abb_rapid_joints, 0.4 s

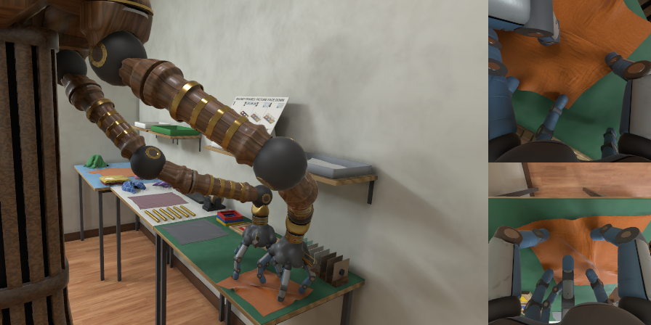R joints 67 66 -120 89 73 -55 -99, 590 -359 28, 2 20 -98, -64 76 14, 111, tips 0 -65 179, 66 0 178, 0 65 179, -66 0 179. L joints -70 49 75 54 -47 -76 11, 606 -218 19, 0 -2 -100, -100 9 0, 97, tips 0 98 179, 146 0 158, 0 -19 179, -140 0 162. Torso joints 461. Base. Camera -210 -1042 627, 65 74 -17, 76 -65 5
T_ROB_R: MoveAbsJ [66.6,65.7,-120.1,89.5,72.7,-55.5,-98.5], vmax, fine, tool0;
T_ROB_R: g_MoveTo 111.2;
T_ROB_R: Set_thumb [0.0,-65.3,179.0];
T_ROB_R: Set_index [65.8,0.2,178.4];
T_ROB_R: Set_middle [0.3,65.5,178.6];
T_ROB_R: Set_ring [-65.6,0.2,179.0];
T_ROB_L: MoveAbsJ [-70.1,48.5,75.4,53.6,-47.1,-75.6,11.0], vmax, fine, tool0;
T_ROB_L: g_MoveTo 97.4;
T_ROB_L: Set_thumb [0.0,98.2,179.5];
T_ROB_L: Set_index [145.7,-0.2,157.9];
T_ROB_L: Set_middle [0.5,-18.8,178.7];
T_ROB_L: Set_ring [-140.5,0.0,162.5];
Set_torso [460.8];
Set_base [0.0,0.0,0.0];

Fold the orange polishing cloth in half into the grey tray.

T_ROB_R: MoveAbsJ [66.6,65.6,-120.0,89.4,72.8,-55.4,-98.7], vmax, fine, tool0;
T_ROB_R: g_MoveTo 112.1;
T_ROB_R: Set_thumb [0.0,-66.4,179.0];
T_ROB_R: Set_index [66.0,-0.3,178.8];
T_ROB_R: Set_middle [0.3,65.9,178.6];
T_ROB_R: Set_ring [-66.0,0.2,179.0];
T_ROB_L: MoveAbsJ [-70.0,48.4,75.4,53.2,-47.2,-75.4,11.1], vmax, fine, tool0;
T_ROB_L: g_MoveTo 17.1;
T_ROB_L: Set_thumb [0.0,51.4,175.3];
T_ROB_L: Set_index [133.0,-0.2,167.9];
T_ROB_L: Set_middle [0.0,16.8,158.4];
T_ROB_L: Set_ring [-132.2,0.0,169.3];
Set_base [0.0,0.1,0.0];
